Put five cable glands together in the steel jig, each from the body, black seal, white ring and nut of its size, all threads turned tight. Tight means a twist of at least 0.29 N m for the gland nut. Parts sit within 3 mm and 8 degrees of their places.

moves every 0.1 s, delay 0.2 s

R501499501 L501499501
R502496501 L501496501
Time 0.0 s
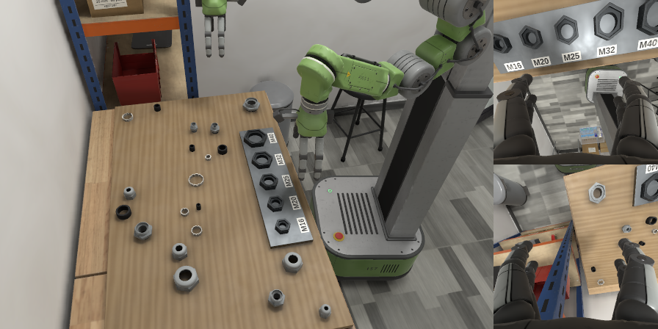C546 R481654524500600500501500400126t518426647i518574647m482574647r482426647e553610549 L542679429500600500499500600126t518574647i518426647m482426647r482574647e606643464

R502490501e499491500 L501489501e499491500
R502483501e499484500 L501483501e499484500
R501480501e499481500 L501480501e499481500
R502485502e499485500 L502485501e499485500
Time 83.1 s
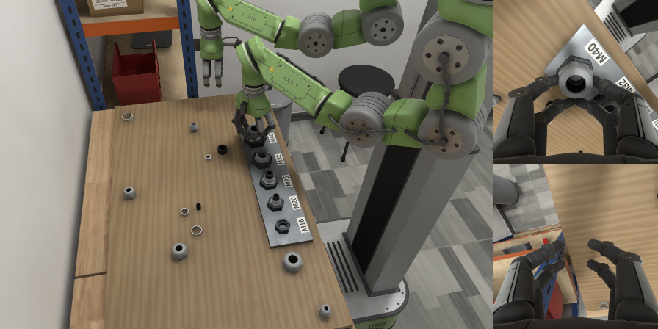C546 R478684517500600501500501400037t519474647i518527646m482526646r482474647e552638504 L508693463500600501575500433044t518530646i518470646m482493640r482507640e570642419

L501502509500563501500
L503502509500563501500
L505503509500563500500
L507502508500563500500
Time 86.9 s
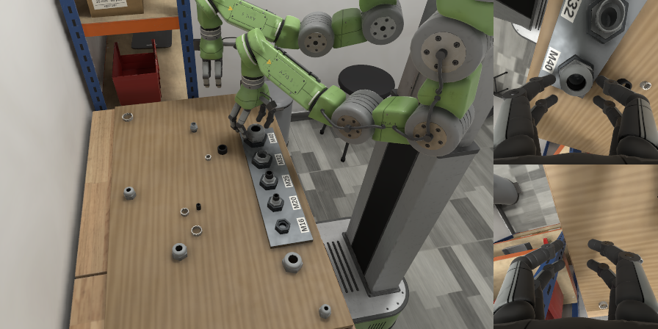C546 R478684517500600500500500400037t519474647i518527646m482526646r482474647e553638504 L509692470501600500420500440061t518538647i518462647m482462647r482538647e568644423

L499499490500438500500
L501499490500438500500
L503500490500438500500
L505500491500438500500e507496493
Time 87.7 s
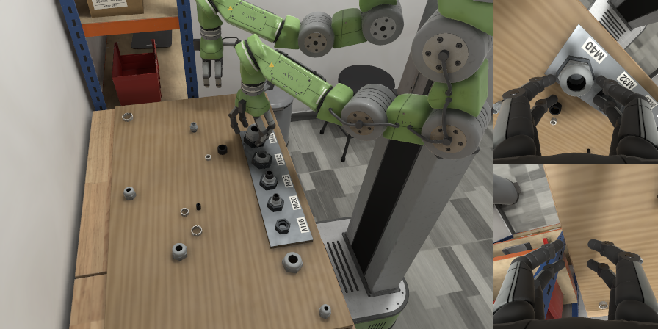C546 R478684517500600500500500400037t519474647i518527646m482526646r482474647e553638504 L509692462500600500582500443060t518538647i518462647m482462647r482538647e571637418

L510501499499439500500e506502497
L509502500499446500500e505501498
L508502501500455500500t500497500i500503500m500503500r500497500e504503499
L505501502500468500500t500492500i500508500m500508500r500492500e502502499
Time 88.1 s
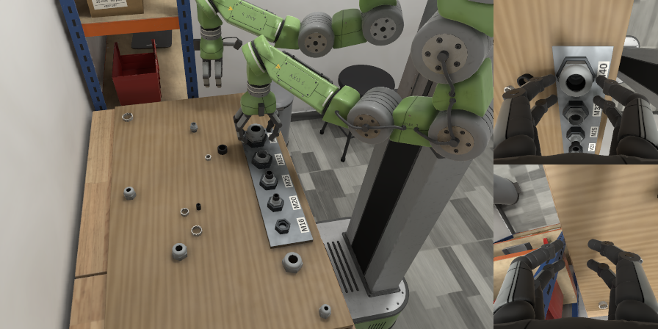C546 R478684517500600500500500400037t519474647i518527646m482526646r482474647e553638504 L513692462500600500596500527060t518538647i518462647m482462647r482538647e574637416

L504501501500479500500t500488500i500512500m500512500r500488500e501501500
L502500501500490500500t500488500i500512500m500512500r500488500
Lt500499499i500503499m500503499r500497499
L501501499t500493497i500512496m500508497r500492497
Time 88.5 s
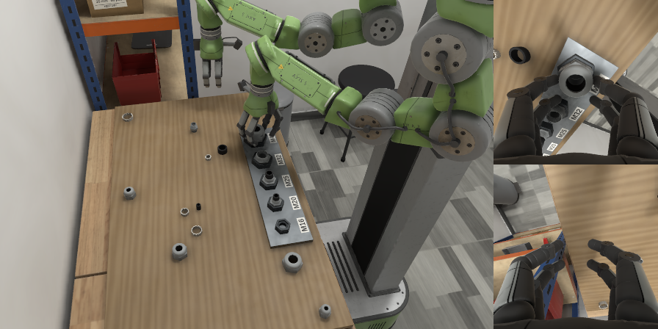C546 R478684517500600500500500400037t519474647i518527646m482526646r482474647e553638504 L514693463500600500577500564047t518531647i518468647m482470647r482530647e575638416

Lt500487496i500521494m500515495r500485495
L500502498500505500500t500484495i500523493m500517494r500483494
L500502498500513500500t500481495i500525493m500515495r500485495
L498502497500525500500t500480495i500525493
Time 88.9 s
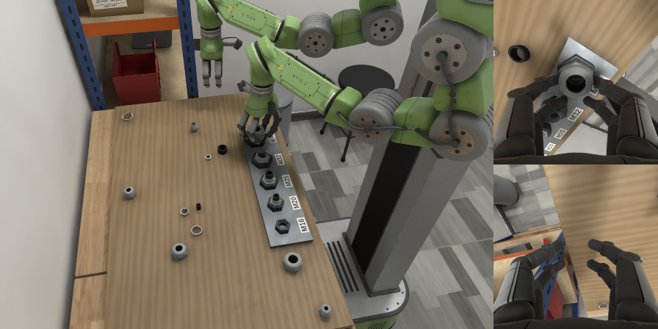C546 R478684517500600500500500400037t519474647i518527646m482526646r482474647e553638504 L514693463500600500577500564045t518530646i518470646m482483643r482517643e575638416

L496502497500537500500t500481495m500504499r500496499
L494501497500549500500m500501500r500499500
L492502498500557500500
L491502501500562500500
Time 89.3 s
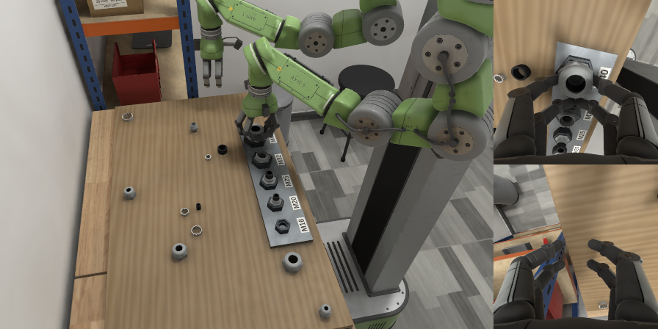C546 R479684517500600500500500400037t519474647i518527646m482526646r482474647e553638504 L513693462500600500596500528044t518529646i518469646m482493640r482507640e574639416

L492502503500564500500
L493502505500563500500
L495502506500563501500
L497502508500563501500
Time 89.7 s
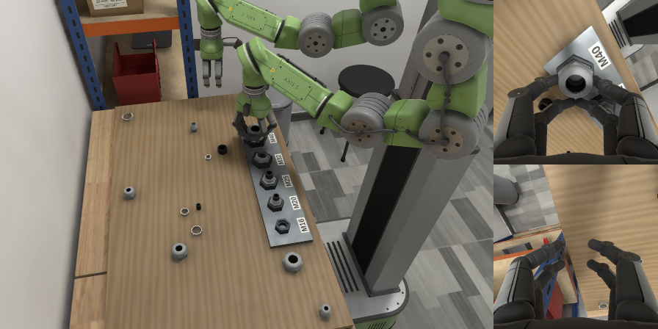C546 R478684517500600501500501400037t519474647i518527646m482526646r482474647e552638504 L509693462500600501583500445044t519529646i518469646m482493640r482507640e571642418

L498502509500564500500
L501502509500563500500
L503502509500563500500
L505502509500563501500
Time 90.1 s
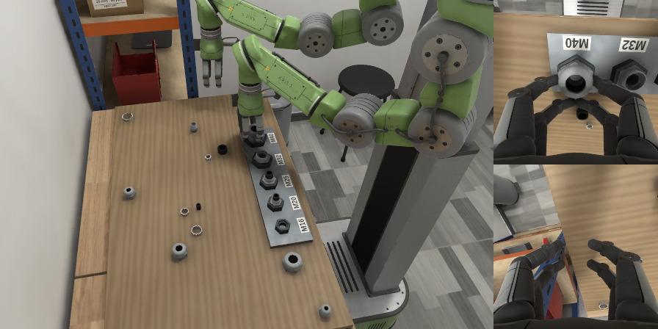C546 R478684517500600501500501400037t519474647i518527646m482526646r482474647e553638504 L507693466501600500509500400044t518529646i518469646m482493640r482507640e568645420

L507502508500564501500
L509502506500564500500
L510502504500563500500
L511502502500563500500
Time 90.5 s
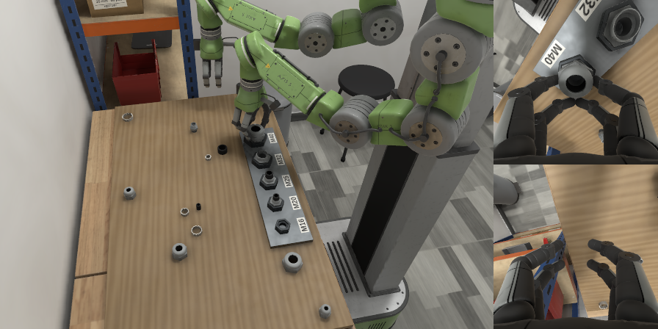C546 R478684517500600500500500400037t519474647i518527646m482526646r482474647e553638504 L508693469500600500428500431044t518529646i518469646m482493640r482507640e567647423

L511502500500563500500
L511502498500563500500
L511502496500563500500
L510502493500564499500
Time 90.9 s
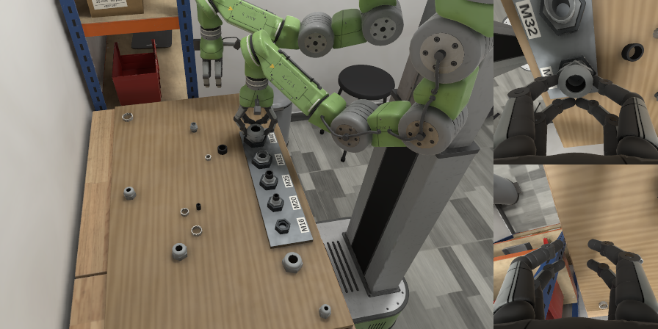C546 R478684517500600500500500400037t519474647i518527646m482526646r482474647e553638504 L512693471500600499401500512044t518529646i518469646m482493640r482507640e568651423

L509502492500562499500e505506494
L507503492500555499500e506504494
L505502492500546500500
L503502493500533500500
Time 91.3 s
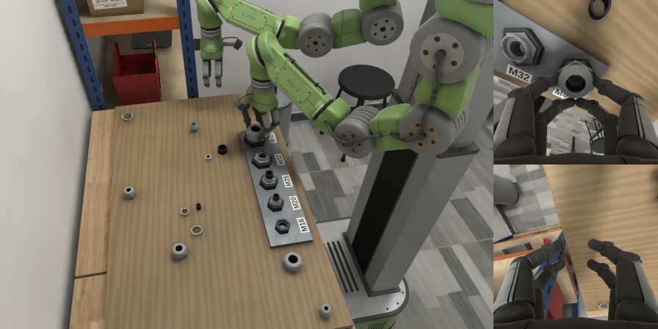C546 R478684517500600500500500400037t519474647i518527646m482526646r482474647e553638504 L515694469500600499446500584044t518529646i518469646m482493640r482507640e571654421

L502502495500521499500
L502502497500511499500
hold
hold
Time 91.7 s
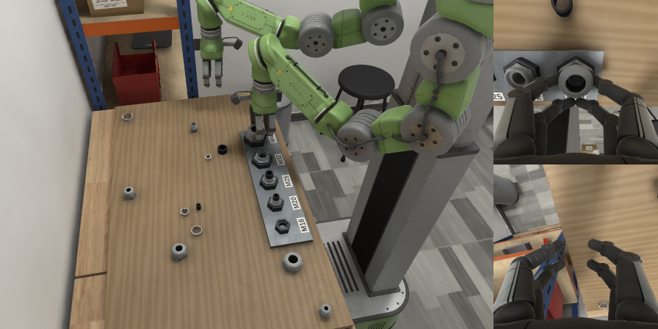C546 R478684517500600500500500400037t519474647i518527646m482526646r482474647e553638504 L516694467500600500484500599044t519529646i518469646m482493640r482507640e572655420

hold
Lt500491498i500514497
L501501498t500499500i500501500m500501500r500499500
L501500498t500501500i500499500m500499500r500501500
L501500499t500501500i500498500m500498500r500502500
L501499500500496500500t500501500i500498500m500497500r500503500
L501498501500490500500t500502500i500497500m500496501r500504501
L500497502500479500500t500509500i500492500m500483504r500517504
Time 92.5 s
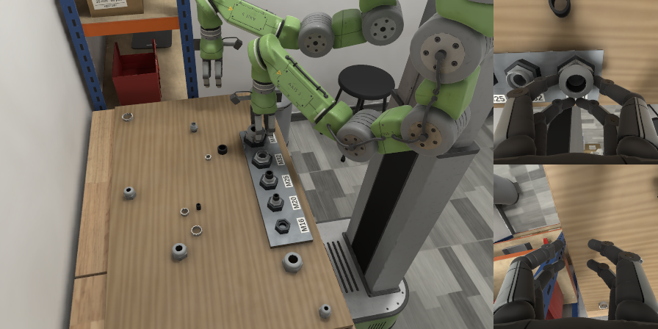C546 R478684517500600500500500400037t519474647i518527646m482526646r482474647e553638504 L516693467500600500486500599048t519532646i518468646m482492640r482508640e572655420

L500497504500467500500t500509500m500476505r500524505
L498497505500455500500t500505500i500495500m500478504r500522504
L496498506500447500500t500499500i500500501m500485502r500515502
L494498505500443500500i500502500m500492501r500508501
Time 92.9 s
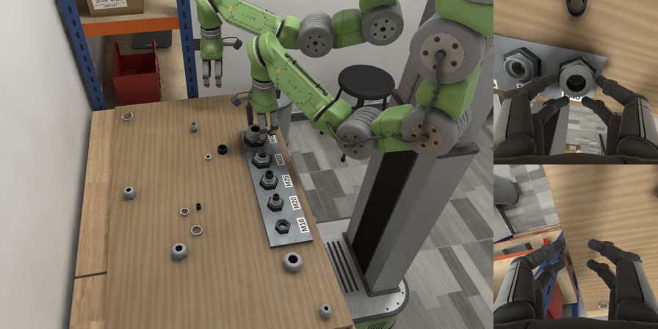C546 R478684517500600500500500400037t519474647i518527646m482526646r482474647e553638504 L515693468500600500459500591062t519539647i518462646m482478644r482522644e571653421

L494499504500443500500i500502500m500496501r500504501
L493499502500442501500m500498501r500502501
L493499500500442501500
L493499498500443500500e496494501
